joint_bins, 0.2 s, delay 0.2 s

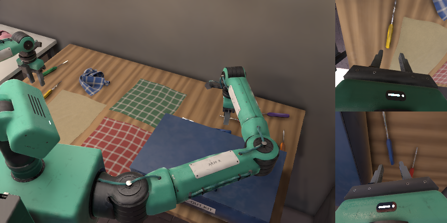R joints 89 62 -87 78 -89 97 -73, 624 -508 87, -8 0 -100, 100 0 -8, 46. L joints 102 47 -102 80 99 -88 18, 680 353 119, 0 -1 -100, -23 -97 1, 47. Torso joints 525. Base. Camera -363 -419 1041, 71 12 -69, 16 -99 1

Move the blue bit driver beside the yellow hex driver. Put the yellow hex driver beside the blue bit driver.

127 128 128 128 128 127 128 106 124 128 128 126 126 131 127 102 128 128 128 128
